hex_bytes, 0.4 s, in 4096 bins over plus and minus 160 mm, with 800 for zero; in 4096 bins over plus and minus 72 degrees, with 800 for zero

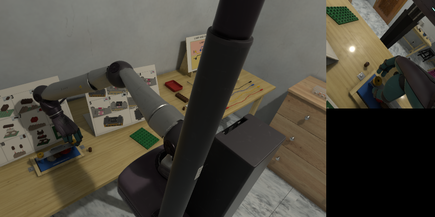R -299 785 703, 0 100 1, 87 0 -49, 37, tips 15 21 124, 24 73 125, 7 73 125, -10 40 66, -21 39 59. Base. Camera 1621, 9 61 79, 99 -14 0

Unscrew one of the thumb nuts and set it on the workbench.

80580281F7F77FCB649CF800800800800800800800800800800800800800800800800800800
